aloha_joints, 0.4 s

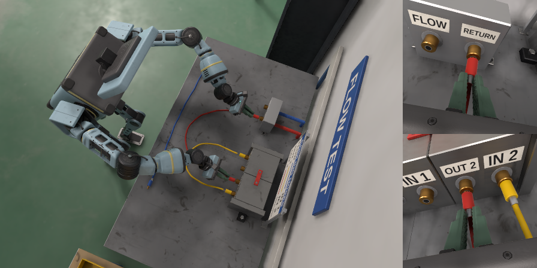R joints 134 21 -122 72 -131 39 83, 791 -171 66, 83 1 -56, 1 -100 0, 10. L joints 135 24 -124 72 -130 37 81, 791 199 66, 83 0 -56, 0 -100 0, 10. Torso joints 346. Base. Camera 774 -671 1737, -10 37 -93, 93 37 5
[2.358, 0.420, -2.160, 1.264, -2.262, 0.652, 1.419, 0.09, 2.341, 0.374, -2.132, 1.252, -2.279, 0.687, 1.441, 0.09, 0.346, 0.000, 0.000, 0.000]

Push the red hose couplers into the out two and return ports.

[2.311, 0.368, -2.163, 1.123, -2.210, 0.596, 1.347, 0.00, 2.302, 0.314, -2.157, 1.106, -2.229, 0.620, 1.389, 0.00, 0.348, 0.000, 0.000, 0.000]
